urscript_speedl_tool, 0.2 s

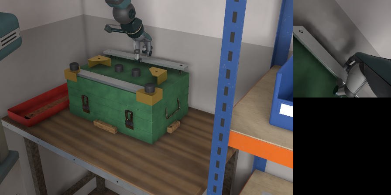R -14 449 1181, 7 100 -4, 54 0 84, 19, tips 16 23 107, 17 69 108, 6 45 62. Base. Camera 634, 0 46 89, 100 1 0

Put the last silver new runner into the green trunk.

speedl(in_tool([0.003, 0.001, 0.018, 0.00, 0.01, 0.02]), a=5)
rq_move(242)
set_thumb([0.000, 0.000, 0.000])
set_index([0.000, 0.000, 0.000])
set_middle([0.000, 0.000, 0.000])
set_base([0.000, 0.000, 0.00])
